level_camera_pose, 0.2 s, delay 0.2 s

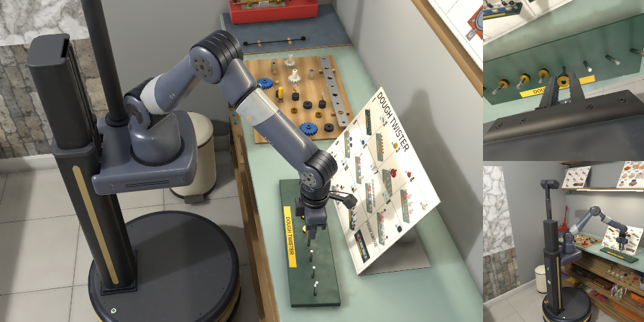R 152 1077 818, 0 100 0, 5 0 -100, 20. Base. Camera 1162, -1 71 70, 100 2 0
R538769454500600500505500400020 B500500500

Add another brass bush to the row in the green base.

R538771454500600500505500400017
